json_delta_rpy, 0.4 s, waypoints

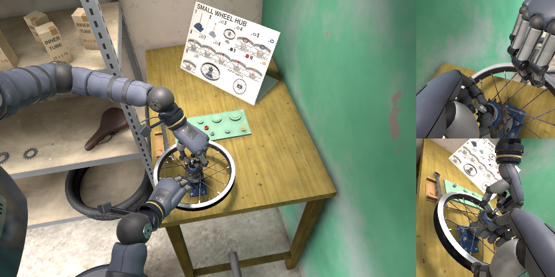R 404 165 115, 18 29 -94, 50 80 34, 40, tips 15 20 124, 21 75 125, 4 74 126, -12 75 122, -27 77 109. L 476 261 111, -7 -12 -99, -76 64 -2, 5, tips 18 -32 107, 18 -60 109, 6 -44 65, -10 -40 58, -21 -40 52. Base. Camera 475 -289 897, 6 63 -77, 98 -17 -6

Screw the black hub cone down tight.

{"right": {"position": {"x": 0.5, "y": -0.3, "z": 0.4}, "rotation": {"roll": 0.1, "pitch": 0.0, "yaw": 0.0}, "grip": 0.42, "thumb": {"thumb_x": 0.0, "thumb_y": -0.9, "thumb_z": 0.3}, "index": {"index_x": 0.0, "index_y": 0.2, "index_z": -0.1}, "middle": {"middle_x": 0.0, "middle_y": -0.2, "middle_z": -0.3}, "ring": {"ring_x": 0.1, "ring_y": -0.6, "ring_z": 0.0}, "little": {"little_x": 0.1, "little_y": 0.2, "little_z": 0.0}}, "left": {"position": {"x": -0.5, "y": -0.2, "z": -1.2}, "rotation": {"roll": -0.2, "pitch": 0.1, "yaw": -45.0}, "grip": 0.00, "thumb": {"thumb_x": 0.7, "thumb_y": -15.4, "thumb_z": -7.5}, "index": {"index_x": 3.1, "index_y": 16.2, "index_z": -9.7}, "middle": {"middle_x": 0.0, "middle_y": -1.0, "middle_z": -2.4}, "ring": {"ring_x": -1.0, "ring_y": -1.2, "ring_z": -1.2}, "little": {"little_x": 0.3, "little_y": -0.3, "little_z": -0.5}}, "base": {"forward": -0.1, "left": 0.0, "turn_left": 0.0}}
